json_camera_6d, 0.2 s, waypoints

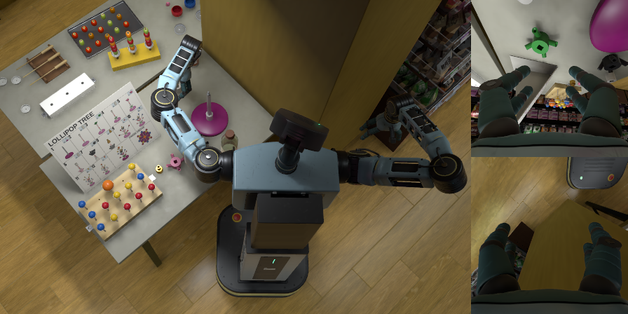R 533 -88 1834, -3 37 93, -100 -2 -2, 112, tips 19 -66 131, 19 66 131, -19 66 131, -19 -66 131. L -249 -261 1996, -37 70 62, 83 55 -12, 56, tips 18 36 131, 19 -36 131, -19 -36 131, -19 36 131. Base. Camera 1897, 3 -37 -93
{"right": {"position": [0.533, -0.088, 1.834], "rotation": [-0.006, 0.927, -0.375, -1.000, -0.016, -0.023], "gripper": 0.112, "thumb": [0.019, -0.066, 0.131], "index": [0.019, 0.066, 0.131], "middle": [-0.019, 0.066, 0.131], "ring": [-0.019, -0.066, 0.131]}, "left": {"position": [-0.249, -0.261, 1.996], "rotation": [0.422, -0.466, 0.778, 0.828, 0.547, -0.122], "gripper": 0.056, "thumb": [0.018, 0.036, 0.131], "index": [0.019, -0.036, 0.131], "middle": [-0.019, -0.036, 0.131], "ring": [-0.019, 0.036, 0.131]}, "base": [0.000, 0.000, 0.000]}

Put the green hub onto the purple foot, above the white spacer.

{"right": {"position": [0.533, -0.089, 1.834], "rotation": [-0.006, 0.927, -0.374, -1.000, -0.016, -0.023], "gripper": 0.112, "thumb": [0.019, -0.066, 0.131], "index": [0.019, 0.066, 0.131], "middle": [-0.019, 0.066, 0.131], "ring": [-0.019, -0.066, 0.131]}, "left": {"position": [-0.280, -0.242, 2.027], "rotation": [0.607, -0.020, 0.795, 0.433, 0.846, -0.310], "gripper": 0.055, "thumb": [0.018, 0.036, 0.131], "index": [0.019, -0.036, 0.131], "middle": [-0.019, -0.036, 0.131], "ring": [-0.019, 0.035, 0.131]}, "base": [0.000, 0.000, 0.001]}
